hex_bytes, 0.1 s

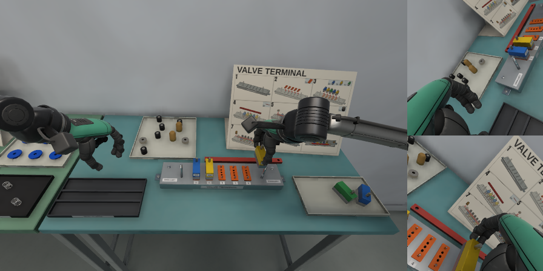R 182 399 368, 1 100 -1, -3 1 100, 51, tips 15 14 124, 24 80 125, 6 80 125, -10 42 57, -22 42 51. L -219 373 308, 0 100 -1, -50 -1 -87, 36, tips 15 -22 124, 24 -72 125, 7 -72 125, -10 -40 66, -21 -39 59. Base. Camera 535, 3 68 73, 100 -4 0

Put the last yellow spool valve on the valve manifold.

84C8108B77F97FE80FA0D8008008008008008008008008008008008008008008008008008008008008009F6800800800800800800800800800800800800800800800800800800
